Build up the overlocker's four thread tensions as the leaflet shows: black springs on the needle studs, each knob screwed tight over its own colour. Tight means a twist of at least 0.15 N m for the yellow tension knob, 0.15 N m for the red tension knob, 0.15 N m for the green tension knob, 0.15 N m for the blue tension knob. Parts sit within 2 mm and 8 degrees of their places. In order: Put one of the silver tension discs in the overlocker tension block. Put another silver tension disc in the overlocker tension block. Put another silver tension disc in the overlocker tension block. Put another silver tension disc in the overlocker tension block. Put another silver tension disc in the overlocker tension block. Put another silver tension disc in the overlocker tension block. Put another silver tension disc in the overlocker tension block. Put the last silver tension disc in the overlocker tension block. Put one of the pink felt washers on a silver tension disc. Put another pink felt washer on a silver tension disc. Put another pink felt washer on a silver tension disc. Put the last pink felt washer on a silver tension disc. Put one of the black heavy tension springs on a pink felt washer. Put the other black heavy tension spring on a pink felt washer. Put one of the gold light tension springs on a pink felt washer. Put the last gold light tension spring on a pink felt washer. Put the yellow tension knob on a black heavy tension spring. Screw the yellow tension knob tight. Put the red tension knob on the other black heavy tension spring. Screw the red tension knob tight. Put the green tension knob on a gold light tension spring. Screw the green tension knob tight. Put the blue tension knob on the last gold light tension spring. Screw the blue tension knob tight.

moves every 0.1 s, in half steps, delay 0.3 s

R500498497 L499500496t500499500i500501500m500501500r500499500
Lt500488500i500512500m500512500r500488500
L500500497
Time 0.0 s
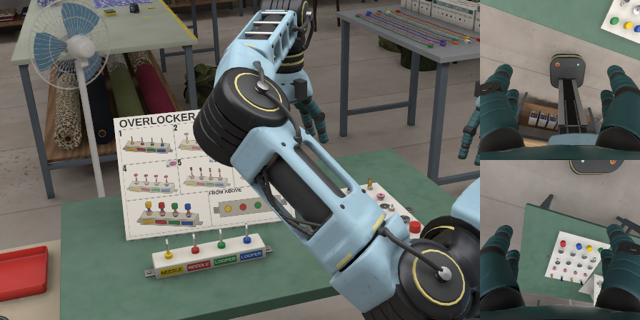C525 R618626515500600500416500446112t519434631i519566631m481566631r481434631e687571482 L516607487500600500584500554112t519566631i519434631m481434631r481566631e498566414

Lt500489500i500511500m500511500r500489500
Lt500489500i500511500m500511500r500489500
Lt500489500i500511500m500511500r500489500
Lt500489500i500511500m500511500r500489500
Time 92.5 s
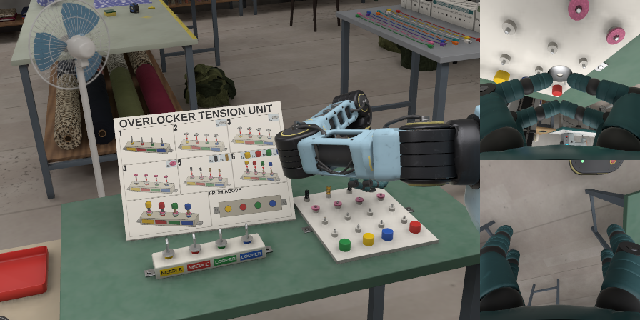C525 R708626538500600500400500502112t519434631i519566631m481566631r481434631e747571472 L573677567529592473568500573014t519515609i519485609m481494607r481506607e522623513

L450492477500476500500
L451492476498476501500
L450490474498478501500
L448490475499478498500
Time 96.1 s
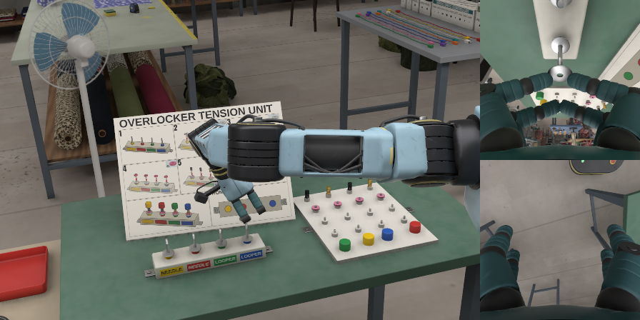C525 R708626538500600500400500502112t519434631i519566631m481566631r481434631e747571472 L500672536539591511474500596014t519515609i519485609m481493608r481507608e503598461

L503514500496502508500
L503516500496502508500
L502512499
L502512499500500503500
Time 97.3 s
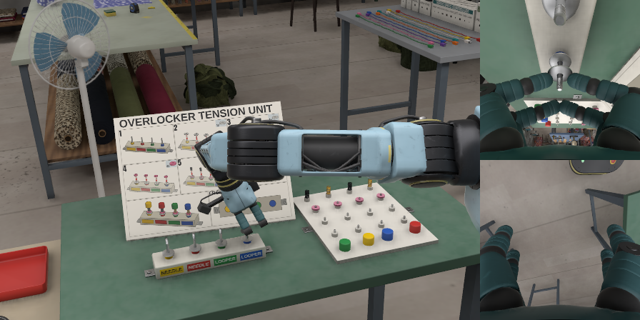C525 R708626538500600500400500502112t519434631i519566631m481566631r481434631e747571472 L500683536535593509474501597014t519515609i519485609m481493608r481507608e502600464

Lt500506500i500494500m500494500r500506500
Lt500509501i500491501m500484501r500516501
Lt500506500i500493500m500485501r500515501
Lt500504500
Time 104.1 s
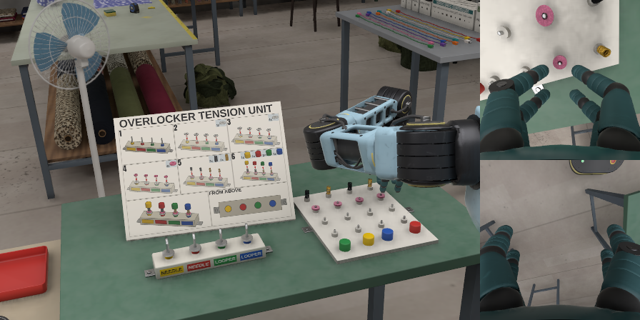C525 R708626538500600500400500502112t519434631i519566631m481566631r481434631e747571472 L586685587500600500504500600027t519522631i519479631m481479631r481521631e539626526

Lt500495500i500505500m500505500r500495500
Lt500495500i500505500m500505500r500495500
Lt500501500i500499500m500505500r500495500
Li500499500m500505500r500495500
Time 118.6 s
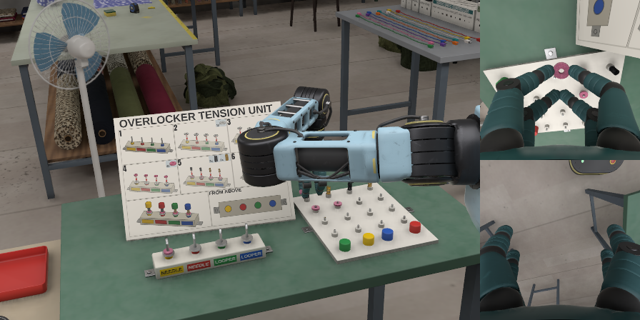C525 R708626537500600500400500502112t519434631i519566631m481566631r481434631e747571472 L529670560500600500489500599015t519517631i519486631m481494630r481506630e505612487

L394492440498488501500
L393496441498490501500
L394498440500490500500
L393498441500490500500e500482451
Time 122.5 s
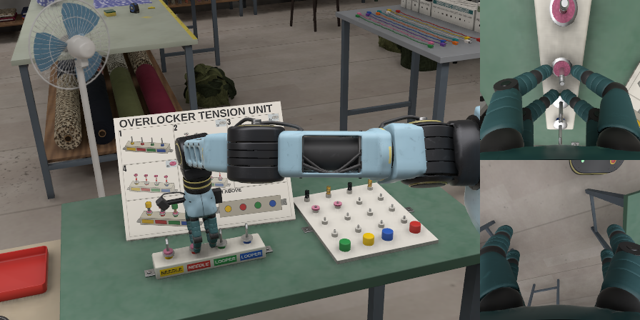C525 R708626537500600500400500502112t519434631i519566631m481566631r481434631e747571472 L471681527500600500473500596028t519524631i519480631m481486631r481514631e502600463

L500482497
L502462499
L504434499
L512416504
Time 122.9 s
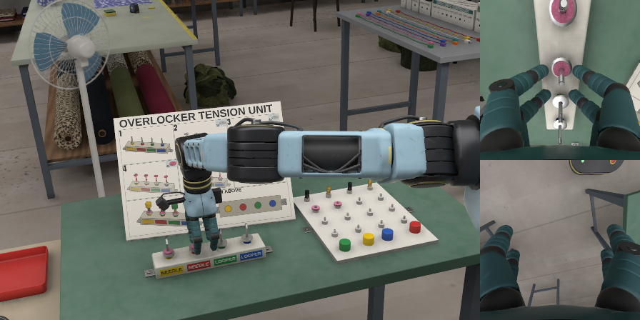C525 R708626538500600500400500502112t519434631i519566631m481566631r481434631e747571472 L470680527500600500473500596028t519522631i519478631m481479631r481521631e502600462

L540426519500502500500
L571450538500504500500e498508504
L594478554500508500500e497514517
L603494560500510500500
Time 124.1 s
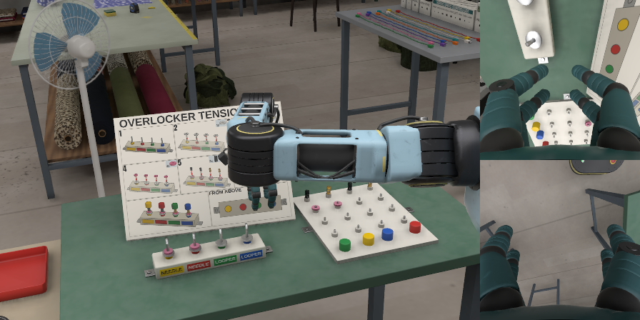C525 R708626537500600500400500502112t519434631i519566631m481566631r481434631e747571472 L508667550500600500485500599028t519522631i519478631m481478631r481522631e502605474

L604524559502512499500e526536582
L603526557502510499500
L603526557502510499500
L604526559502510499500
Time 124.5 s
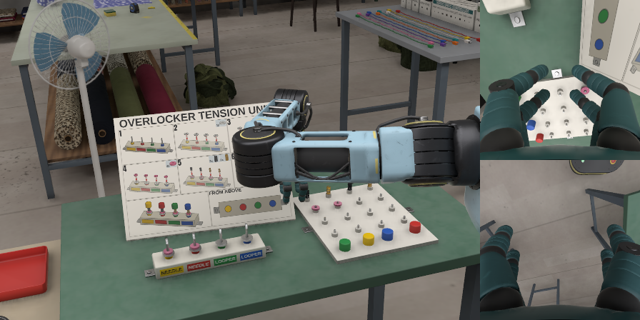C525 R708626538500600500400500502112t519434631i519566631m481566631r481434631e747571472 L529672562500600500493500600028t519522631i519478631m481478631r481522631e505612488

L601526557502512499500
L595526553501512502500
L579520543501510502500
L559514532503508500500
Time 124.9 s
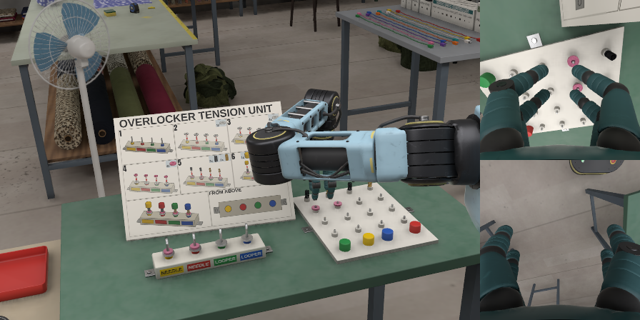C525 R708626538500600500400500502112t519434631i519566631m481566631r481434631e747571472 L545676572500600500499500600028t519522631i519478631m481478631r481522631e513619502

L534508518
L515504507502502499500
hold
hold
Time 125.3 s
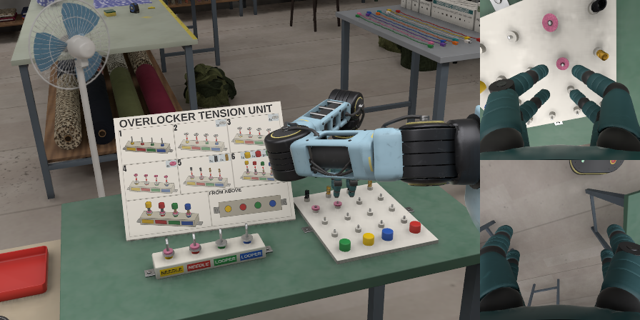C525 R708626538500600500400500502112t519434631i519566631m481566631r481434631e747571472 L557679579499600500504500600028t519522631i519478631m481478631r481522631e520623511

hold
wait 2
L499500496
L498500497
hold
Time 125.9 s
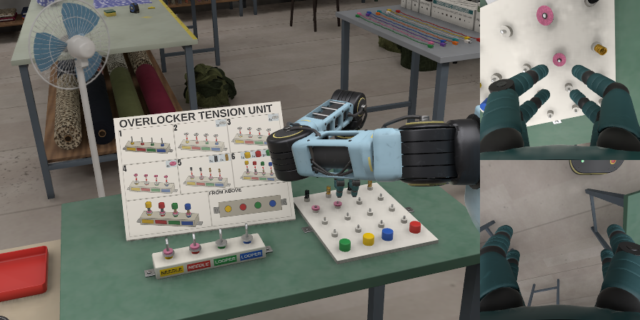C525 R708626538500600500400500502112t519434631i519566631m481566631r481434631e747571472 L557679579500600500504500600028t519522631i519478631m481478631r481522631e520623511

hold
hold
L500512497
L500526497
L500540497
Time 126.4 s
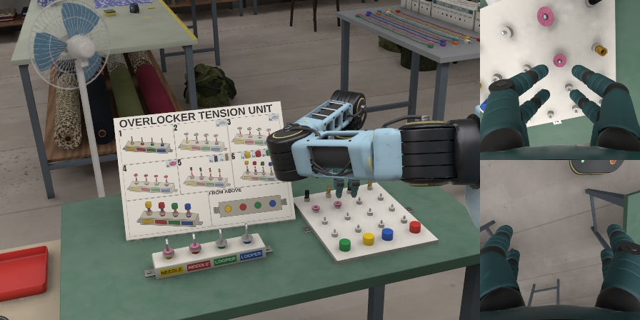C525 R708626538500600500400500502112t519434631i519566631m481566631r481434631e747571472 L557679579500600500504500600028t519522631i519478631m481478631r481522631e520623511

L499544498t500494500i500506500m500505500r500495500
L500538497
L500526497t500494500i500506500
L500512497t500494500i500506500m500505500r500495500
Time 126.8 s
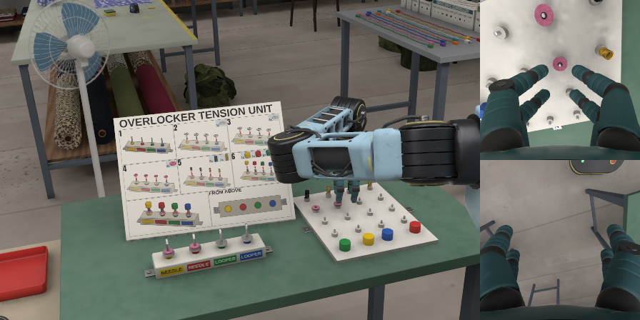C525 R708626538500600500400500502112t519434631i519566631m481566631r481434631e747571472 L557686579500600500504500600023t519519631i519480631m481480631r481520631e521625511

Lt500499500i500501500m500505500r500495500
Lm500505500
L499502498m500505500r500495500
L499502498m500505500r500495500
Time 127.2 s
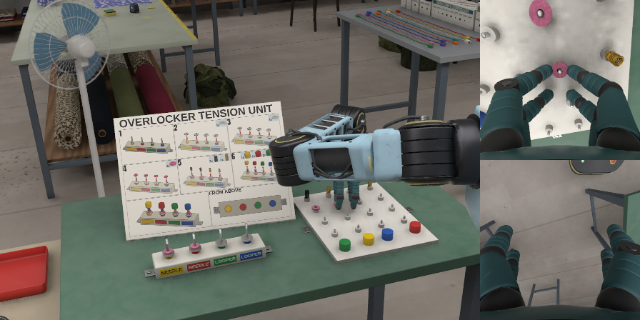C525 R708626537500600500400500502112t519434631i519566631m481566631r481434631e747571472 L557689579500600500504500600017t519516632i519483632m481486631r481514631e521626511

Lm500505500r500495500
Lm500505500r500495500
Lm500505500r500495500
Lt500498499i500504499m500501499r500499499
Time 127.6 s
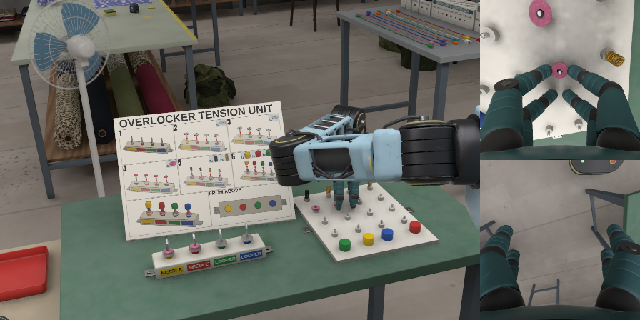C525 R708626538500600500400500502112t519434631i519566631m481566631r481434631e747571472 L557689579500600500504500600017t519516632i519483632m481491631r481509631e521626511

Lt500494498i500509497m500505497r500495497
hold
L499498498
L499482498
L498462497
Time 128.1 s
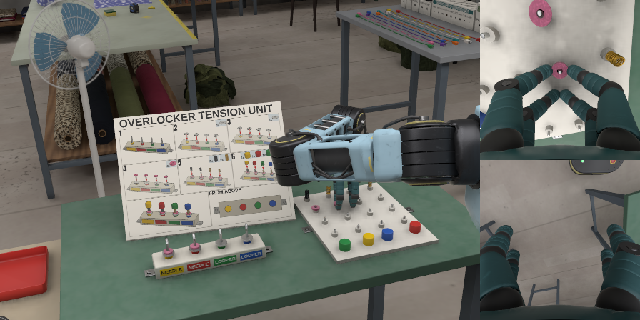C525 R708626538500600500400500502112t519434631i519566631m481566631r481434631e747571472 L557689579500600500504500600015t519515631i519484631m481494630r481507630e521626511

L484438487500496500500
L463426475500492500500
L436436457500488500500
L413454441499486498500
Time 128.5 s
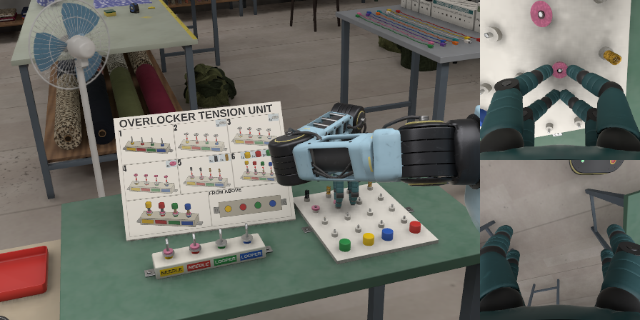C525 R708626538500600500400500502112t519434631i519566631m481566631r481434631e747571472 L557685578500600500504500600015t519515631i519484631m481494630r481506630e520624510

L400466433499484498500
L396470431499484498500
L396472431498484501500
L395472430498484501500
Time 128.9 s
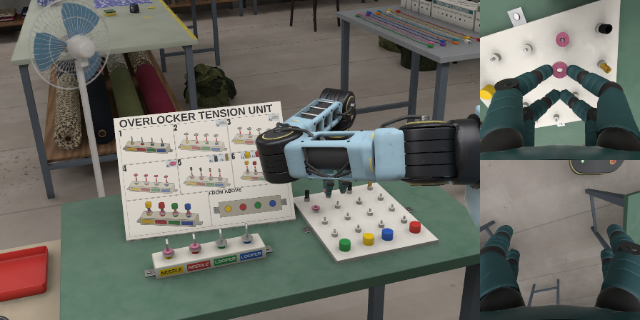C525 R708626537500600500400500502112t519434631i519566631m481566631r481434631e747571472 L543674570500600501496499600015t519515631i519484631m481494630r481506630e511618499

L395474430498484501500
L395478430497484500500
L395486430497484500500
L395490430500484500500
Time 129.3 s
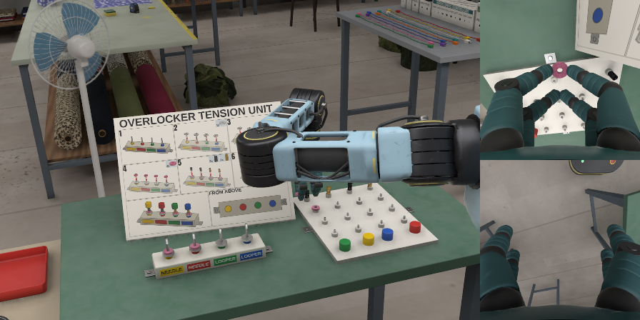C525 R708626538500600500400500502112t519434631i519566631m481566631r481434631e747571472 L524669558500600501486499599015t519515631i519484631m481494630r481506630e504610483

L395496430500486500500
L395498430500488500500e500470434
L398502430e504472446
L405506434e505478455
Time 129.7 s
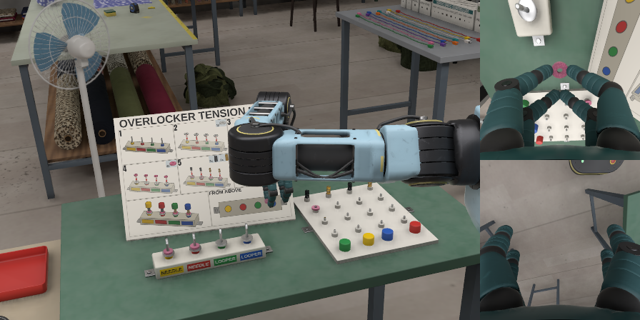C525 R708626538500600500400500502112t519434631i519566631m481566631r481434631e747571472 L506668545500600501476499597015t519515631i519484631m481494630r481506630e502602469

L423512446e504484468
L445512460
L470510477
hold
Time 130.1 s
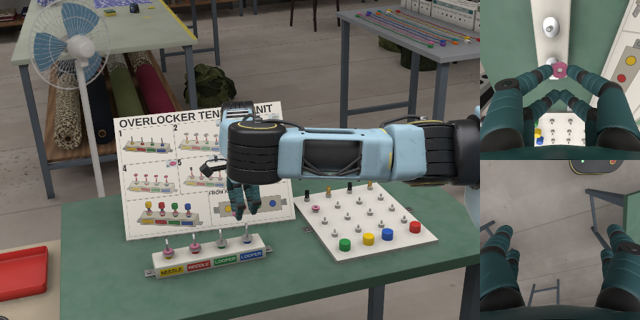C525 R708626537500600500400500502112t519434631i519566631m481566631r481434631e747571472 L490668535501600501473500596015t519515631i519484631m481494630r481506630e503598460

L498500497
hold
hold
hold
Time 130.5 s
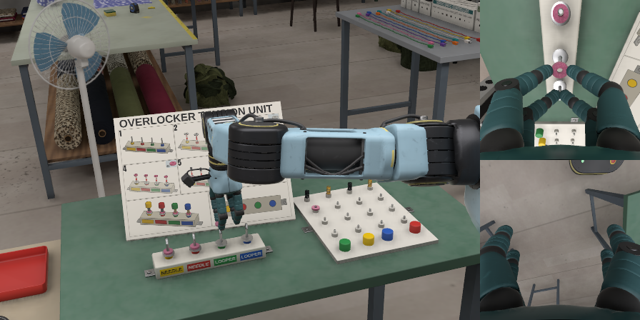C525 R708626538500600500400500502112t519434631i519566631m481566631r481434631e747571472 L485670532501600500474500596015t519515631i519484631m481494630r481506630e503598459

hold
L503498498
hold
L503498498
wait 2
L502504499
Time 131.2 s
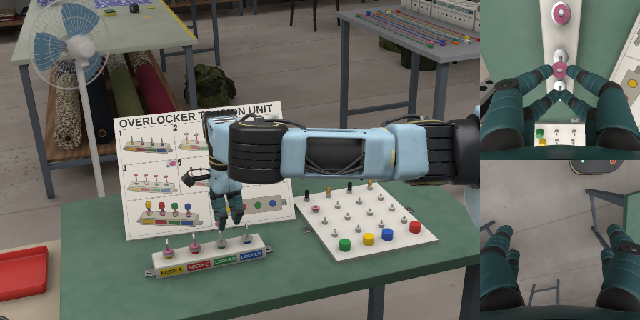C525 R708626538500600500400500502112t519434631i519566631m481566631r481434631e747571472 L485670531500600500474500596015t519515631i519484631m481494630r481506630e503597459

L500510500498498501500
L500512500
L502512499
L502510499
L502512499
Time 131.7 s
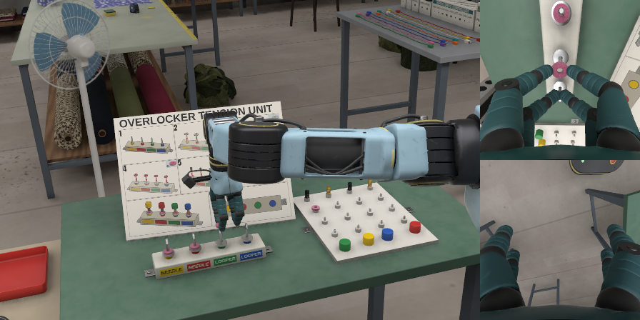C525 R708626537500600500400500502112t519434631i519566631m481566631r481434631e747571472 L485672532500600500473500596015t519515631i519484631m481494630r481506630e503598460

L502520499
L500530497
L500536497
L500534497t500496499i500506498m500503499r500497499
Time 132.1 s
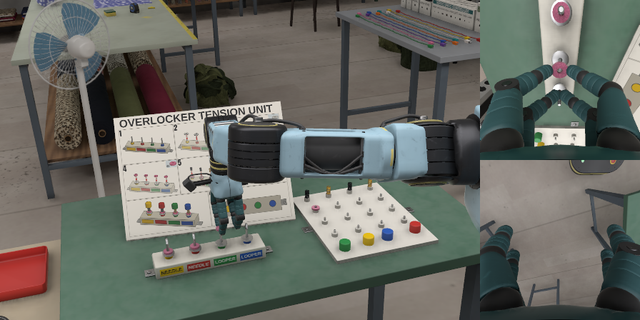C525 R708626537500600500400500502112t519434631i519566631m481566631r481434631e747571472 L485675532500600499473501596015t519515631i519484631m481494630r481506630e503598461

L502526499t500499500i500502500m500501500r500499500
L502516499t500501500i500499500m500499500r500501500
Lt500503500i500497500m500497500r500503500
Lt500505500i500495500m500495500r500505500
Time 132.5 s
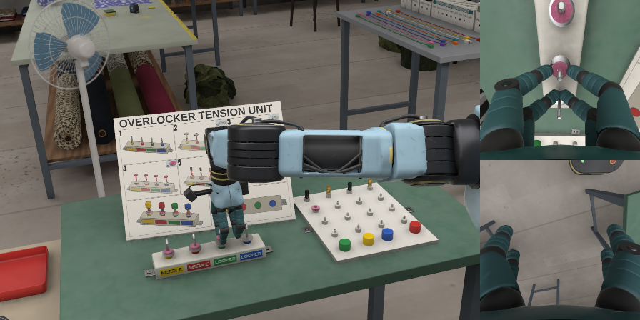C525 R708626538500600500400500502112t519434631i519566631m481566631r481434631e747571472 L485681532500600499473501596016t519516631i519483632m481493630r481507630e502599462

Lt500508499i500492499m500487500r500512500
Lt500507500i500495500r500512501
Lt500501500i500499500
L500496497m500495500
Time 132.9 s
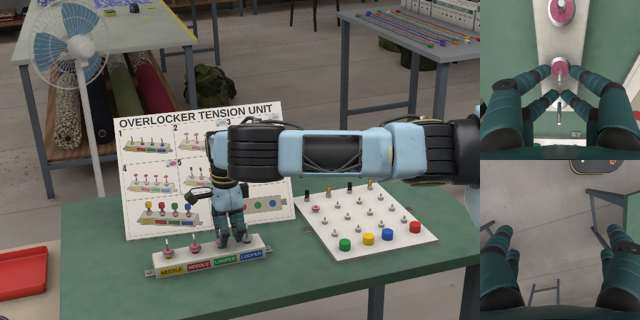C525 R708626537500600500400500502112t519434631i519566631m481566631r481434631e747571472 L485681532500600499473500596026t519521631i519479632m481488631r481512630e502599462

L500482497i500502500
L502466499
L503438498r500501500
L508420501
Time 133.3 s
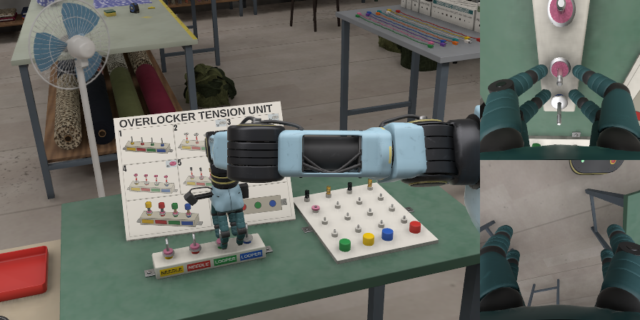C525 R708626538500600500400500502112t519434631i519566631m481566631r481434631e747571472 L485680532500600500473500596028t519522631i519478631m481479631r481521631e502599462

L534426518500504500500
L561448535500506500500
L585476553500510500500
L594494558500512500500
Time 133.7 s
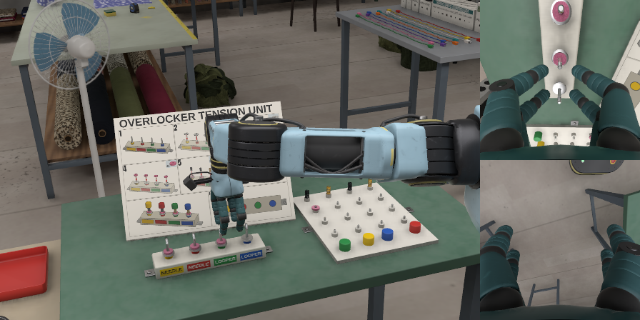C525 R708626537500600500400500502112t519434631i519566631m481566631r481434631e747571472 L486669533500600500473500596027t519522631i519478631m481478631r481521631e503597460

L598504561502514499500
L600508559502514499500
L600510559502514499500
L600514559500514500500
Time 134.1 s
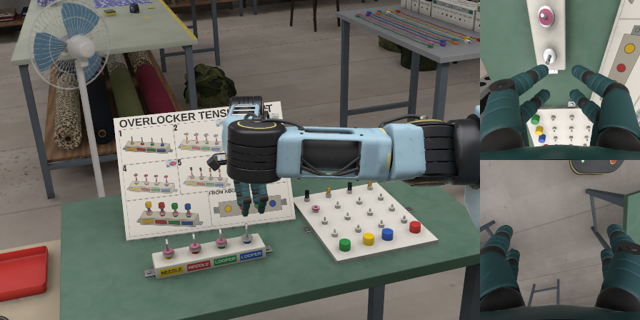C525 R708626538500600500400500502112t519434631i519566631m481566631r481434631e747571472 L504667544499600500481500598027t519522631i519478631m481478631r481521631e502601467

L599520558500514500500
L597526559500514500500
L596532557502514499500
L593534560502514499500e529540580
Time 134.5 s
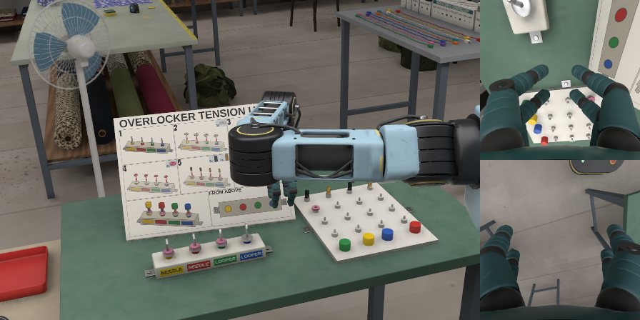C525 R708626538500600500400500502112t519434631i519566631m481566631r481434631e747571472 L522670555499600500490500599027t519522631i519478631m481478631r481521631e503608479

L584534561502514499500
L570532566502514499500
L550528561502512499500
L530520550502510499500
